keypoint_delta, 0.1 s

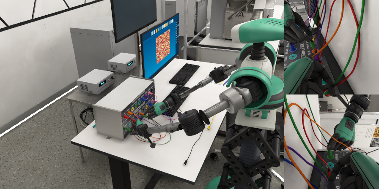R -19 964 1444, -81 56 17, -38 -28 -88, 0, tips 18 39 107, 20 52 109, 7 45 63, -11 43 56, -22 42 51. L -122 978 1312, -75 54 38, -47 -4 -88, 0, tips 17 -39 107, 19 -51 108, 6 -45 65, -10 -42 58, -22 -41 53. Base. Camera 1031, -3 48 88, 100 6 0

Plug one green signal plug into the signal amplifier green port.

R500500500t500508495i500492495m500500500r500500500l501499500 L499497505t505479485i505519485m500500500r500500500l500500501 B500500500
